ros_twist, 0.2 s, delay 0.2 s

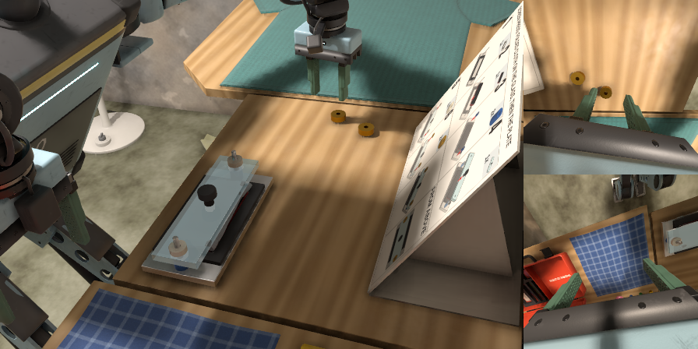R 359 -261 192, 0 0 -100, 0 100 0, 110. L 448 375 77, 0 0 -100, -99 12 0, 48. Camera 799 -549 635, -39 70 -60, 90 42 -9

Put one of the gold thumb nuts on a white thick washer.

right_twist: {linear: {x: 0.000, y: 0.000, z: 0.000}, angular: {x: 0.00, y: 0.00, z: 0.00}}
right_gripper: {position: 0.110}
left_twist: {linear: {x: 0.010, y: 0.027, z: -0.089}, angular: {x: 0.01, y: -0.03, z: 0.51}}
left_gripper: {position: 0.048}
